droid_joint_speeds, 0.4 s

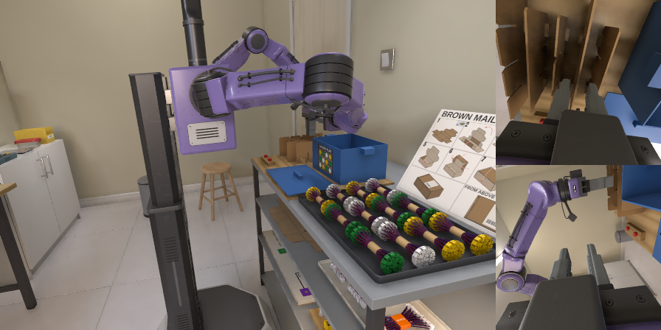R joints 99 51 63 108 36 -44 -21, 473 -6 263, 0 100 -4, 1 -4 -100, 26. L joints 134 -10 -12 89 36 -56 -1, 556 264 141, 0 0 -100, -1 -100 0, 26. Torso joints 757. Base. Camera -6 -997 407, 18 94 -29, 97 -21 -7

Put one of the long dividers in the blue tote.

[-0.02, -0.01, 0.01, 0.00, 0.02, 0.00, -0.02, 0.72, 0.00, 0.00, 0.00, 0.00, 0.00, 0.00, 0.00, 0.72, 0.000, 0.000, 0.000, 0.000]
